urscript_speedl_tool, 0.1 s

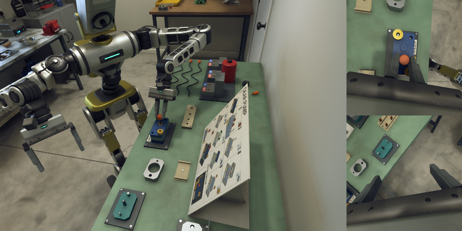R -371 494 414, 29 88 -37, -80 0 -60, 110. L -95 601 718, -18 87 -47, -93 0 36, 21. Base. Camera 1558, -4 65 76, 100 6 0

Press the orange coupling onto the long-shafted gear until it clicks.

speedl(in_tool([0.000, 0.000, 0.000, 0.00, 0.00, 0.00]), a=5) # right
rq_move(0) # right
speedl(in_tool([0.000, 0.000, 0.000, 0.00, 0.00, 0.00]), a=5) # left
rq_move(225) # left
set_base([0.000, 0.000, 0.00])
